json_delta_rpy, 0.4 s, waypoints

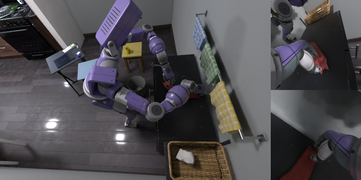R 656 -91 848, 2 13 -99, 99 12 4, 35, tips 15 23 125, 21 72 125, 4 73 125, -12 72 121. L 450 24 846, 0 0 -100, -52 85 0, 45, tips 15 -17 124, 21 -77 125, 4 -77 125, -12 -77 122. Base. Camera 338 -596 1750, -14 52 -84, 99 3 -15

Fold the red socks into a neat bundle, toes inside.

{"right": {"position": {"x": -4.6, "y": -5.2, "z": 4.4}, "rotation": {"roll": -0.6, "pitch": 0.3, "yaw": 0.0}, "grip": 0.37, "thumb": {"thumb_x": 0.0, "thumb_y": 0.4, "thumb_z": -0.1}, "index": {"index_x": 0.0, "index_y": 0.2, "index_z": 0.0}, "middle": {"middle_x": 0.0, "middle_y": -1.6, "middle_z": 0.0}, "ring": {"ring_x": 0.0, "ring_y": 1.3, "ring_z": 0.0}}, "left": {"position": {"x": 0.2, "y": -1.3, "z": -0.6}, "rotation": {"roll": -0.1, "pitch": 0.0, "yaw": 0.0}, "grip": 0.49, "thumb": {"thumb_x": 0.0, "thumb_y": 2.0, "thumb_z": 0.0}, "index": {"index_x": 0.0, "index_y": -2.0, "index_z": 0.0}, "middle": {"middle_x": 0.0, "middle_y": -1.1, "middle_z": 0.0}, "ring": {"ring_x": 0.0, "ring_y": -2.0, "ring_z": 0.0}}, "base": {"forward": 0.0, "left": -0.1, "turn_left": 0.0}}
